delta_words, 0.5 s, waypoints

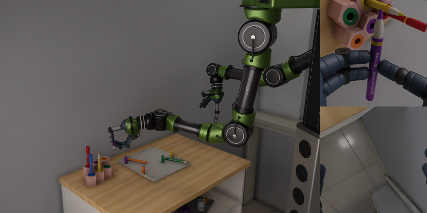R 271 630 1856, -23 95 22, -38 -30 88, 126, tips 0 -75 146, 12 73 147, -12 73 147. L -204 639 1454, -73 69 -1, -66 -71 -26, 7, tips 0 13 129, 12 -11 130, -12 -12 130. Base. Camera 781, 0 31 95, 100 -1 0

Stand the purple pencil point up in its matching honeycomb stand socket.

R right 0t500500500i500500500m500500500 L left 25 up 23 near 38 tipnear 49 cw 5 close 7t500498499i500502499m500501500 B500500500
